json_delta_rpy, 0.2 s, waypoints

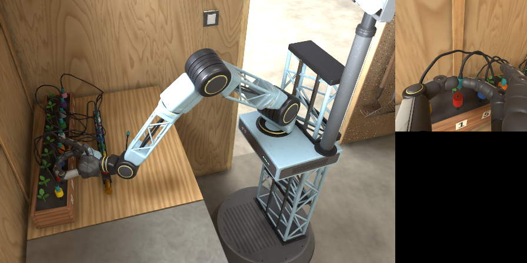R 960 -62 1068, 89 -45 -10, -45 -89 -1, 4, tips 0 -17 157, 30 95 176, 0 11 160, -30 94 176. Base. Camera 822 1015 2073, -28 -70 -66, -93 36 2

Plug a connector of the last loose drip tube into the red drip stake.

{"arm": {"position": {"x": 4.3, "y": -0.8, "z": -8.6}, "rotation": {"roll": -0.8, "pitch": -0.9, "yaw": -0.2}, "grip": 0.00, "thumb": {"thumb_x": 0.0, "thumb_y": 22.5, "thumb_z": -15.0}, "index": {"index_x": 0.0, "index_y": -3.0, "index_z": 1.5}, "middle": {"middle_x": 0.0, "middle_y": -35.0, "middle_z": -27.0}, "ring": {"ring_x": 0.0, "ring_y": -2.5, "ring_z": 1.0}}, "base": {"forward": 0.2, "left": 0.0, "turn_left": 0.0}}
